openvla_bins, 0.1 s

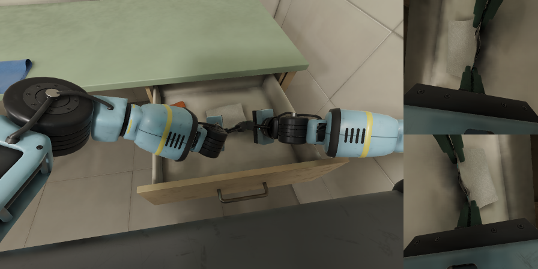R 169 -38 640, -37 -13 92, -11 -98 -18, 3. L 66 -21 630, 20 -18 96, 11 98 16, 3. Base. Head -8 58. Camera 1180, 0 -53 -85

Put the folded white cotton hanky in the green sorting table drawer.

128 130 129 128 128 128 8 128 130 129 127 128 128 8 128 128 128 128 128
